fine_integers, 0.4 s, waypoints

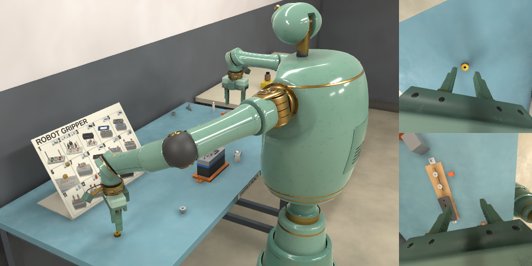R 445 -304 182, 1 -1 -100, -100 -2 -1, 66. L 436 519 46, 1 0 -100, 86 -52 1, 39. Base. Camera -373 1303 845, 49 -77 -41, -85 -53 -2
44477,-30409,18241,22421,-21952,175,6572,43590,51922,4628,27298,15411,88,3889,0,0,0

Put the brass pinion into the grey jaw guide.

44480,-30408,18237,22421,-21950,175,6572,43525,52051,1779,27303,15408,86,3890,0,-1,0
